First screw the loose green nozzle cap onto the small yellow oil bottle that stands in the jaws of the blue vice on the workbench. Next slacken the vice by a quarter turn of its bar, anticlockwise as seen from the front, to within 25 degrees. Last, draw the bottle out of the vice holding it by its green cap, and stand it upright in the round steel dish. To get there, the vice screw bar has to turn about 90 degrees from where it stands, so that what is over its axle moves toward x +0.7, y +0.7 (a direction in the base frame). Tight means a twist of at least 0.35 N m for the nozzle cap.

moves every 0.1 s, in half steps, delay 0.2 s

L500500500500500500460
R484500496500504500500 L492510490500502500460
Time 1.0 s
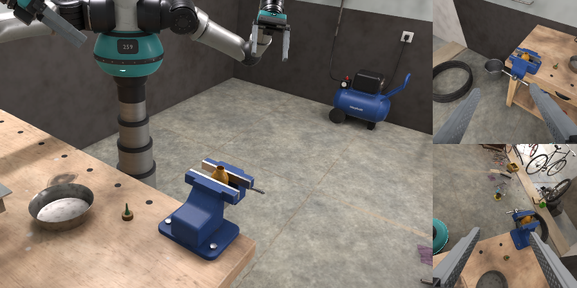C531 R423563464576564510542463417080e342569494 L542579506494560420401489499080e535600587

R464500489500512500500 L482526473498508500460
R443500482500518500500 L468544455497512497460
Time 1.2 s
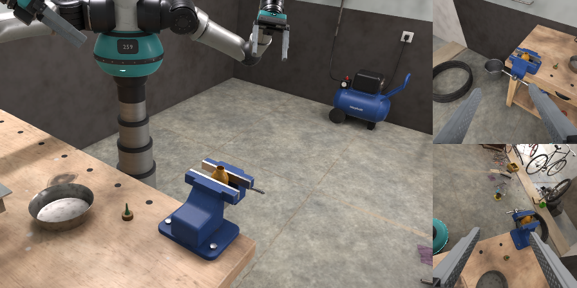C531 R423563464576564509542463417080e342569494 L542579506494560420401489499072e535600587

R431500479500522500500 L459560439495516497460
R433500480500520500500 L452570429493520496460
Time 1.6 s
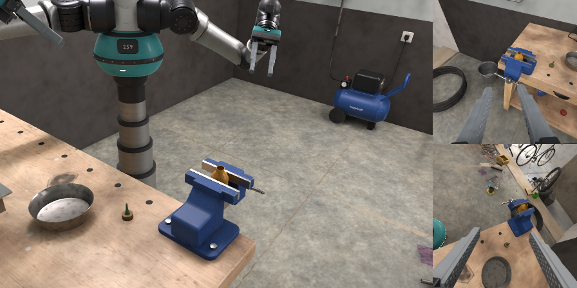C531 R408563460577564497528463412080e333569502 L533592492485558420401491512032e532606586

R485500494 L444582418493522496500
L446582419493522496500
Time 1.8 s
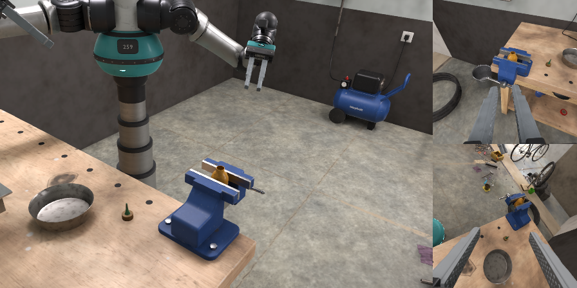C531 R404563458577564494524463410080e331569504 L527600483480556420402493520014e531608584

L446580417493522496500
L447584421493520496500
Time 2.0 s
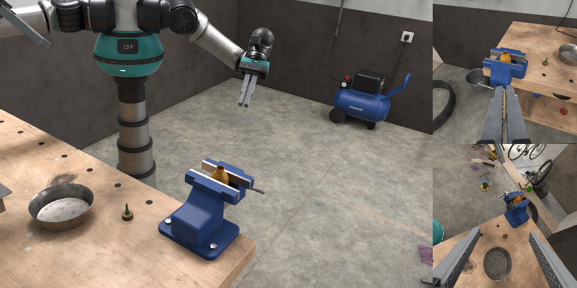C531 R404563458576564493523462410080e330569504 L522607477475555420404494526000e531609583

L450590426491520496500e472538446
L461594441493516496500e464542454
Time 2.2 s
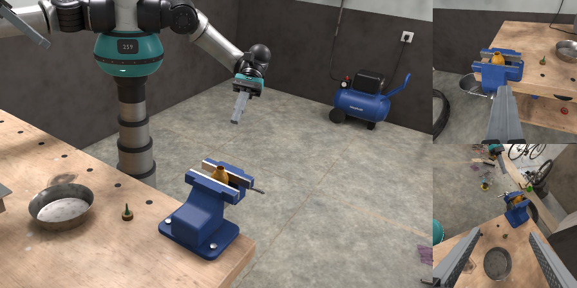C531 R404563458576564493524463410080e330569504 L516616468469553421406496534000e530611578

L473594458
L484584473
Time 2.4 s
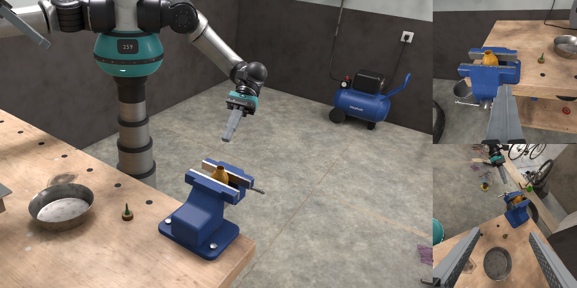C531 R404563458576564493524463410080e330569504 L510629459463551422409499542000e526617570

L491564486
L496540493
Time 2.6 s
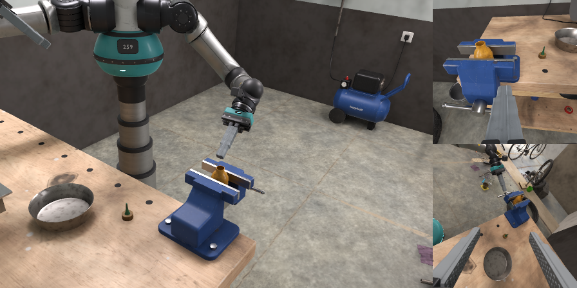C531 R404563458576564493524463410080e330569504 L508638456463551422410500543000e522620568

L499518498
hold
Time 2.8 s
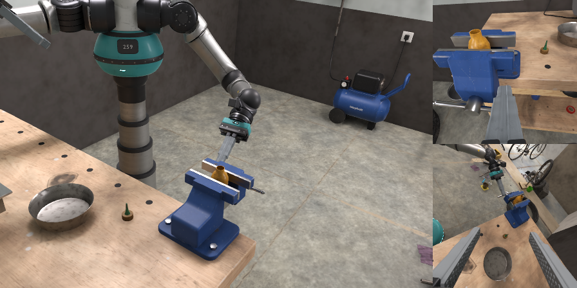C531 R404563458576564493524463410080e330569504 L507643455463551422410500543000e521622568

hold
L500520500504500499500
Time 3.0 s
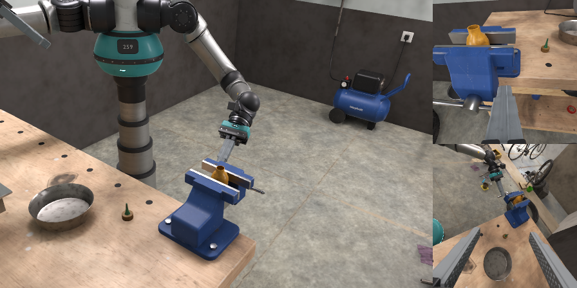C531 R404563458576564493524463410080e330569504 L507643455463551422410500543000e520622568

L498540500507500498500
L497550497505494497500
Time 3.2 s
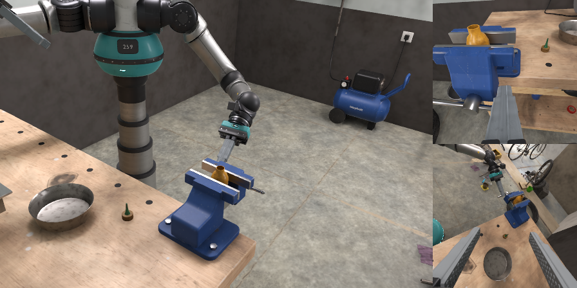C531 R404563458576564493524463410080e330569504 L507645455463552423410500543000e520622567

L499550496503490497500
L503550495500492500500
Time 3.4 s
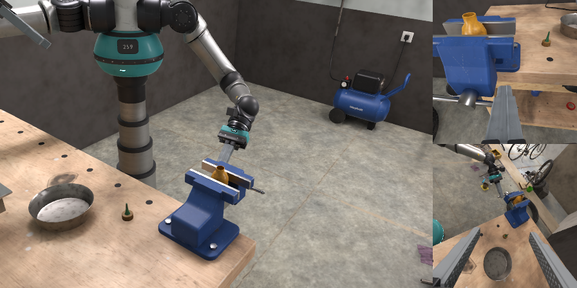C531 R404563458576564493524463410080e330569504 L507650454465554423409500541000e519623567

L510558494
L518556492
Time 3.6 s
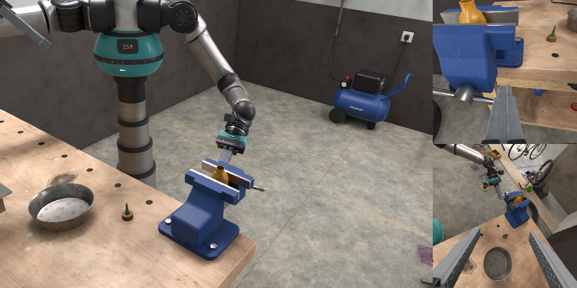C531 R404563458576564493524462410080e330569504 L507655454468554422408501538000e517625567

L525550490500500502500
L534540488
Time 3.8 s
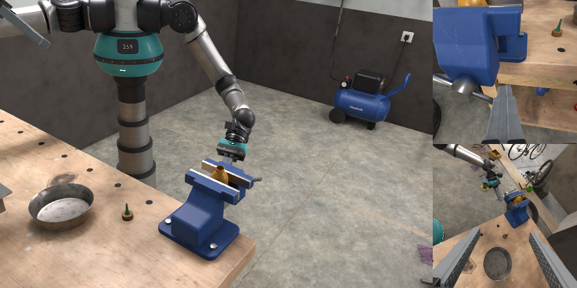C531 R404563458576564493524463410080e330569504 L509660452468553422408500538000e516625566

L540534487
L543524486
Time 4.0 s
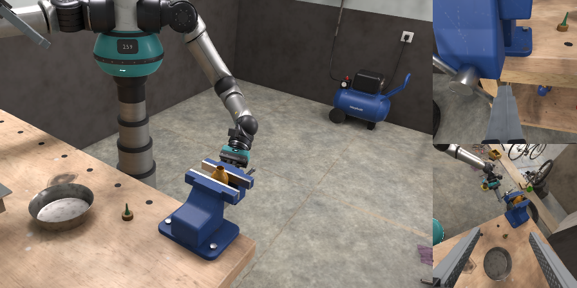C531 R404563458576564493524462410080e330569504 L511664450467552421408500538000e515626563

L540516489
L526508494
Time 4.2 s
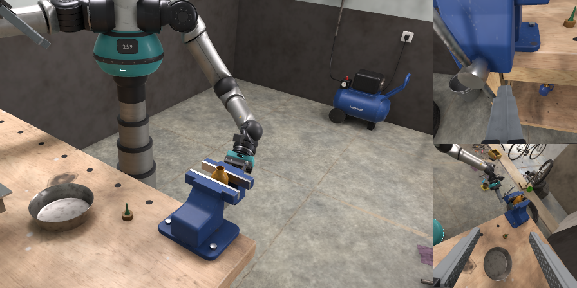C531 R404563458576564493524463410080e330569504 L515666449467552421408500539000e515625560

L516504500
hold
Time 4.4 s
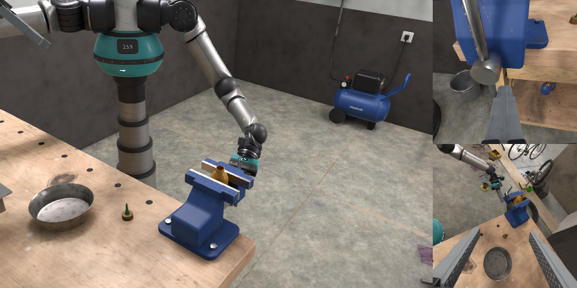C531 R404563458576564493524463410080e330569504 L517667448467553422408499539000e515625558

hold
L513498524
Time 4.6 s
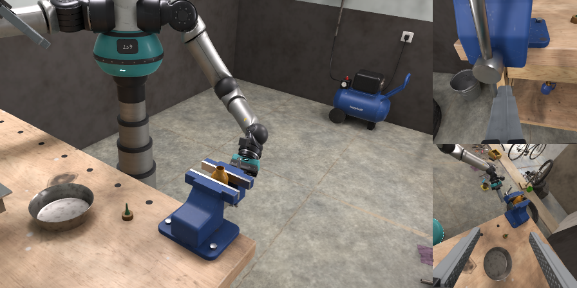C531 R404563458576564493524462410080e330569504 L517667448467553422408500539000e515625558

L513490546
L500470558504494499500e514496569
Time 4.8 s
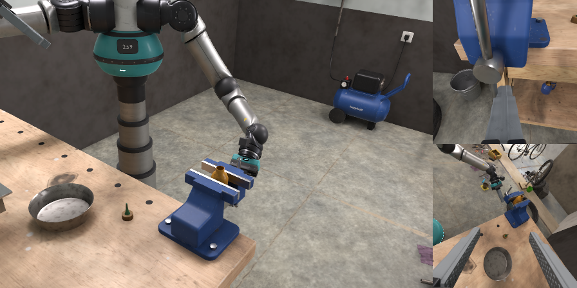C531 R404563458576564493524463410080e330569504 L518667449467553422408500539000e516625560

L473452553509490498500e512494571
L451440533511486497500e506494551
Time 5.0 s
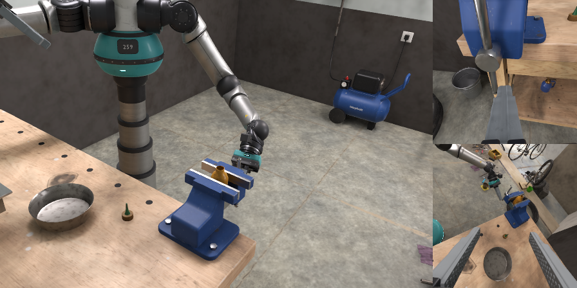C531 R404563458576564493524463410080e331569504 L519666454468553422407500538000e517624563

L439432514513486497500e495502519
L431430504513484499500
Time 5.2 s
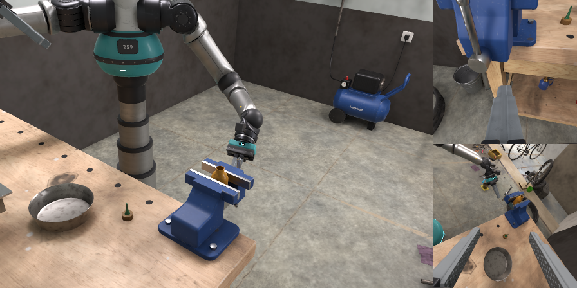C531 R404563458576564493524463410080e331569504 L513658460474558423405500532000e518623573

L432430500513482497500
L432430500515482497500
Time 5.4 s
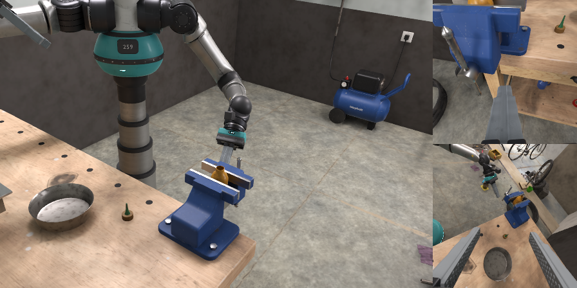C531 R404563458576564493524463410080e331569504 L506650460479562424404499526000e517625573

L433432496515482497540
L428446484515480497540
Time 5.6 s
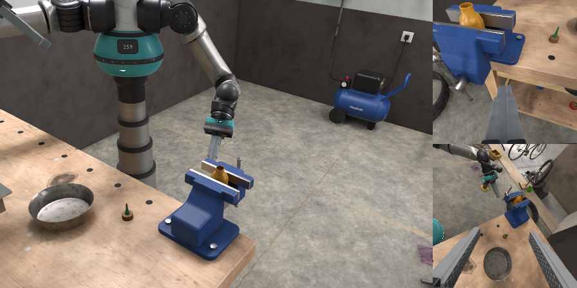C531 R404563458576564493524463410080e331569504 L498642461485566426402499519000e514626568

L422462473513478497540
L425486461511478498540
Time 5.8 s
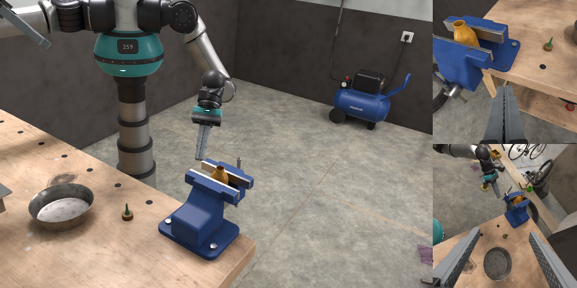C531 R404563458576564493524463410080e331569504 L491636459491570429401499512009e511628558

L429504452506480499536e483480416
L429518444504482501500e534442411
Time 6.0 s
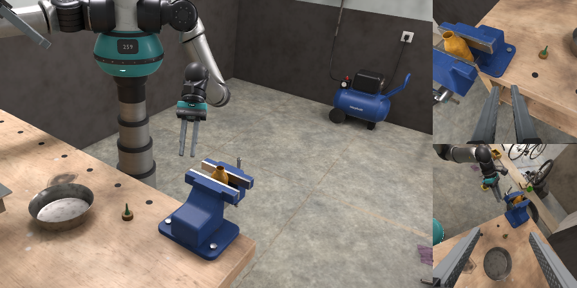C531 R404563458576564493524463410080e331569504 L482634455498572431400500503027e504629548

L437530439504482501500e538424404
L437538437506480501500e505430402
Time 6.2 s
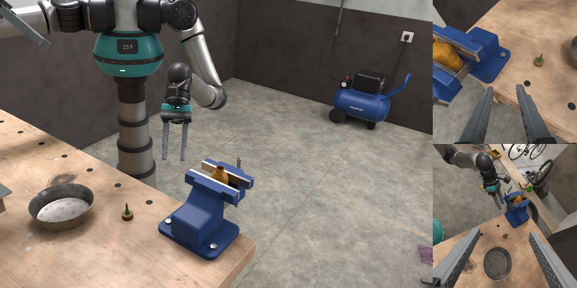C531 R404563458576564493524463410080e331569504 L474635449502573432400500496045e507623538

L435538437506480501500e471442409
L437534439504482501500e450454420
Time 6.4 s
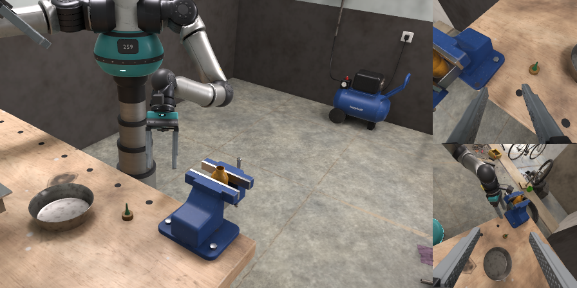C531 R404563458576564493524462410080e330569504 L469638443506574433400500491054e509619533

L439530444503484503500e440460432
L449526455503486503500e445464447
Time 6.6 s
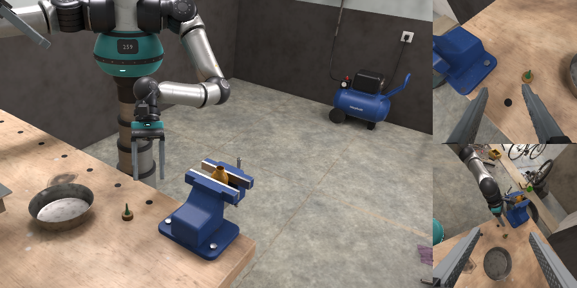C531 R404563458576564493524462410080e331569504 L460643435513575435402501482054e502610518

L461520466503490503500e454470460
L478512480501494502500e472482479
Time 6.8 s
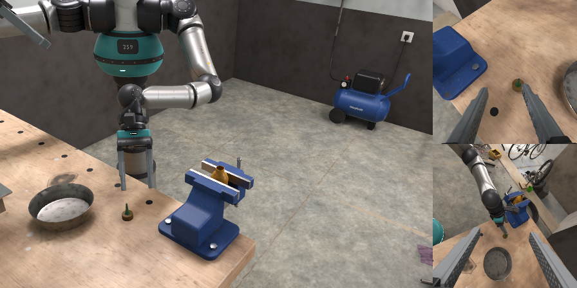C531 R404563458576564493524463410080e331569504 L455645429516576437403500476054e496606512

L491506494e489494493
L498502500
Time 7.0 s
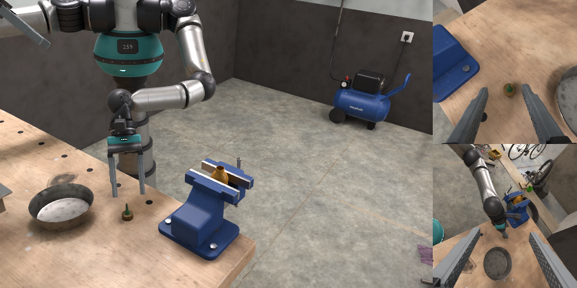C531 R404563458576564493524463410080e330569504 L452647427517577438404500473054e492604509

hold
L500502500500500500491
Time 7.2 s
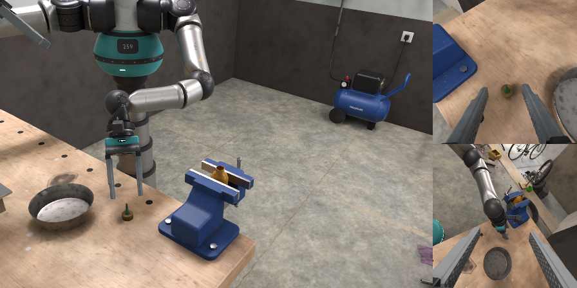C531 R404563458576564493524462410080e330569504 L452647427517576438404500473054e492604509

L501512496e501496496
L500526492e499492494
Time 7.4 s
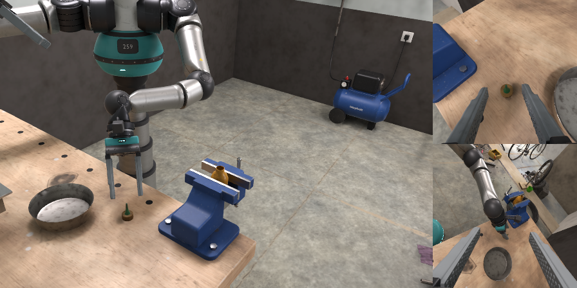C531 R404563458576564493524463410080e330569505 L452647427517576438404500473053e492604509

L501536486e496490493
L501540486e492490492
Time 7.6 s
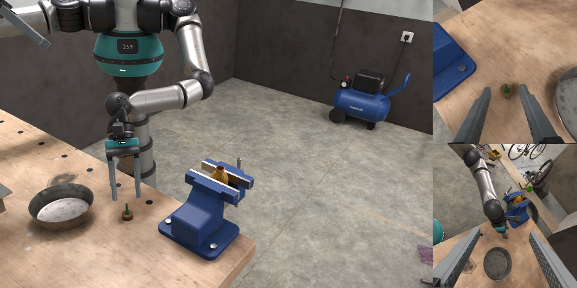C531 R404563458576564493524463410080e331569504 L452650426517576438404500473045e492603508

L501536488e491492494
L500526490e491494494
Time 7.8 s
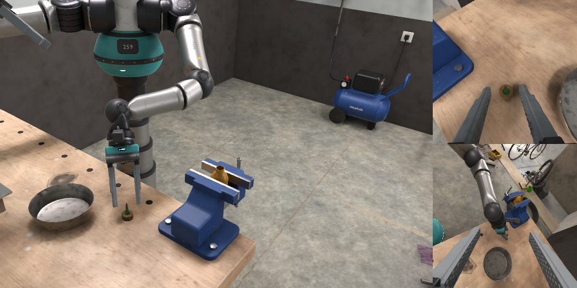C531 R404563458576564493524463410080e331569504 L452654424517577438404500473045e491602508

L501516494
hold
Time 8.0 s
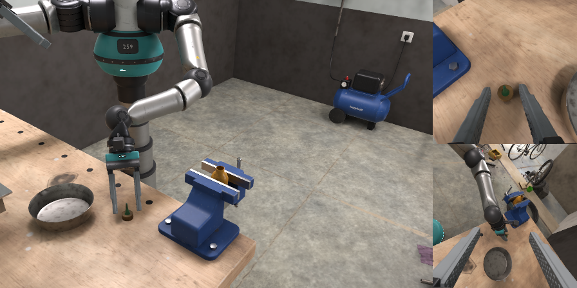C531 R404563458576564493524463410080e330569504 L452657423517576438404500473045e491602507

L500502500
hold
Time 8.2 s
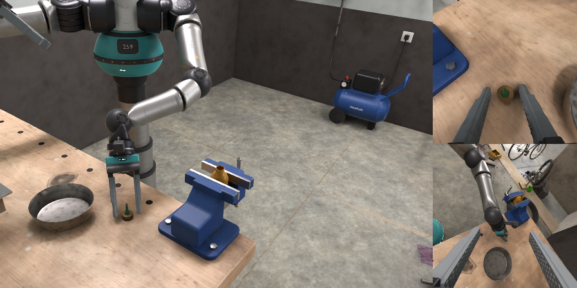C531 R404563458576564493524463410080e330569504 L452658423517576438404500473045e490601507

L500500500500500500494
L500502500
L500504500500500500460e501494496
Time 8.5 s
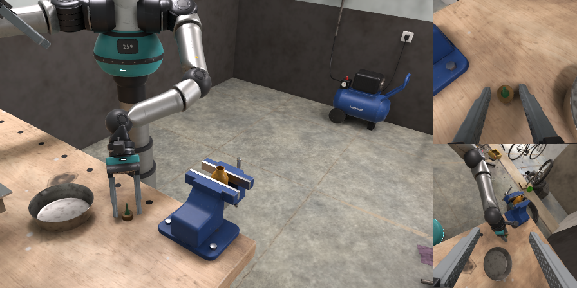C531 R404563458576564493524463410080e330569504 L452658423517576438404500473042e490601507

L498504500500500500461e501492496
hold
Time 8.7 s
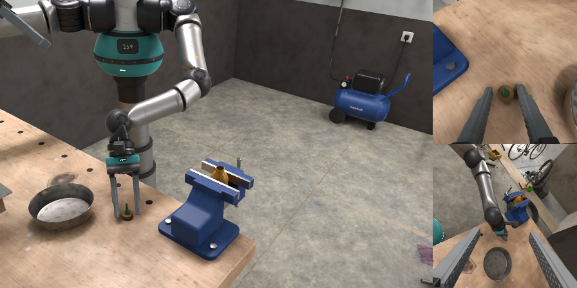C531 R404563458576564493524463410080e330569504 L452659423517576438404500474031e490601507

hold
L500500500
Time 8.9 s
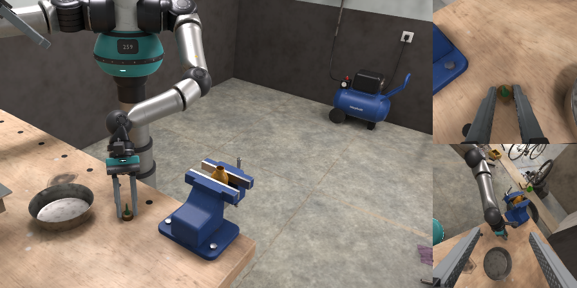C531 R404563458576564493524463410080e331569504 L452659423517576438404500473026e490600506

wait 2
L504478501500494500500e504482491
L508452502500488500500e507462481
L516430502502478500500e506444477
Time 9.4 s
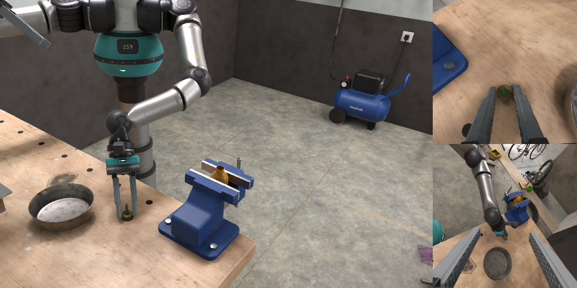C531 R404563458576564493524463410080e331569504 L452659423517577438404500473026e490599506

L528418505502470500500e503444478
L544412507500462498500
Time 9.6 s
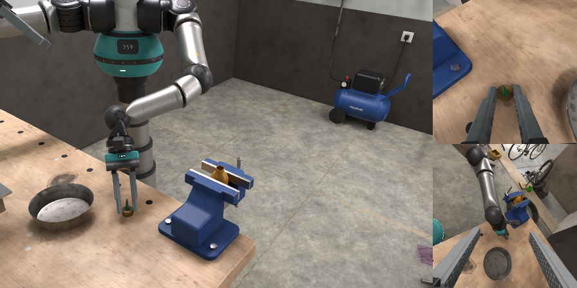C531 R404563458576564493524463410080e331569504 L453652423521576439405500467026e491593503

L559410510500454498500
L569414511502450500500e503448486
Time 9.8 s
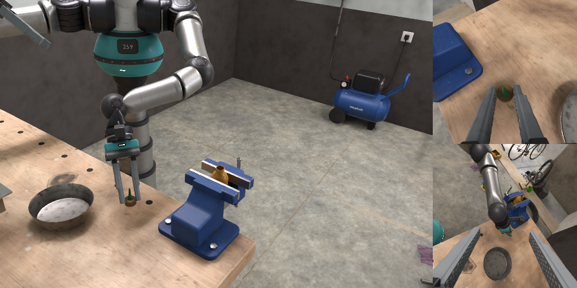C531 R404563458576564493524463410080e330569504 L457642423528577442410499456026e492588501

L575420512502450500500e507440487
L579432513500450498500e506444491
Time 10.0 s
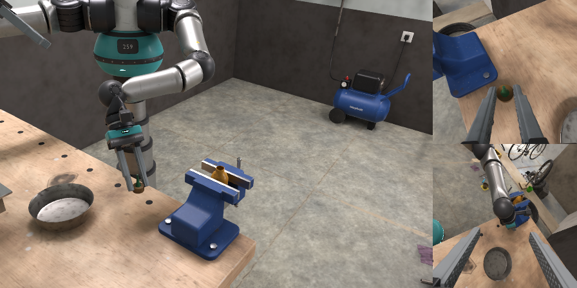C531 R404563458576564493524463410080e330569504 L464633425538577448420500441026e492583500

L579444513500450498500e503452495
L581464514500450498500
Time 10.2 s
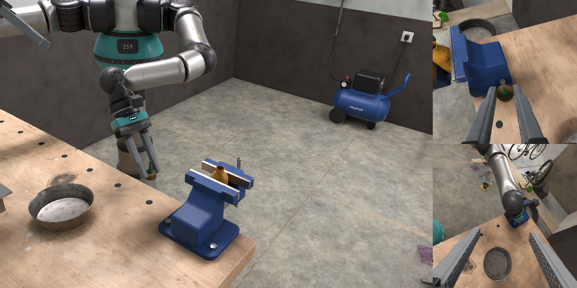C531 R404563458576564493524462410080e330569504 L470626426545577454429499430026e493579499

L583482516502452500500e502480499
L577496515500456500500e500484498
